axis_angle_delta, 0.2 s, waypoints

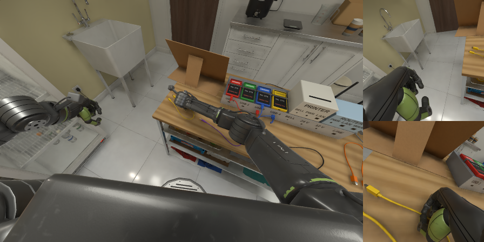R 590 27 -5, 11 14 -98, 76 -65 -1, 0, tips 18 38 106, 19 51 107, 7 43 68, -10 40 61, -21 39 55. L 330 371 196, 10 -23 -97, -91 -42 0, 10, tips 18 -29 107, 18 -65 108, 6 -43 74, -10 -40 66, -22 -39 60. Base. Head 7 57. Camera 91 12 603, 54 6 -84, 12 -99 0

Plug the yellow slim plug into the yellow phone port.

right position: -0.2 0.0 0.6; rotation: -0.16 0.97 -0.17 0.3; gripper: 0.0; thumb: 0.1 0.9 -0.4; index: 0.2 -0.9 -0.5; middle: 0.0 0.0 -0.4; ring: -0.1 0.1 -0.4; little: 0.0 0.1 -0.2
left position: 0.0 0.0 0.0; rotation: 0.62 0.69 -0.37 0.2; gripper: 1.0; thumb: 0.0 0.0 0.0; index: 0.0 0.0 0.0; middle: 0.0 0.0 0.0; ring: 0.0 0.0 0.0; little: 0.0 0.0 0.0
base: 0.0 0.0 0.0
